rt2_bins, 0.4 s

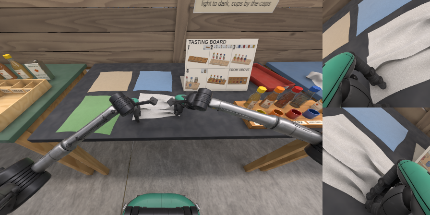R 529 -79 15, 5 14 -99, 98 18 7, 0, tips 17 28 124, 22 40 122, 5 40 121, -10 41 62, -21 40 56. L 504 122 15, 4 -3 -100, -98 -18 -3, 31, tips 14 -9 124, 24 -47 124, 6 -64 125, -10 -40 66, -22 -39 60. Base. Head 0 38. Camera 149 0 448, 68 0 -73, 0 -100 0

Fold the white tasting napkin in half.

0 128 128 128 128 128 128 255 129 132 127 128 128 128 128 128 128 128 129 125 127 129 125 128 128 128 128 128 128 213 127 126 128 128 127 129 128 128 128 128 128 128 128 128 128 128 128 128 128 128
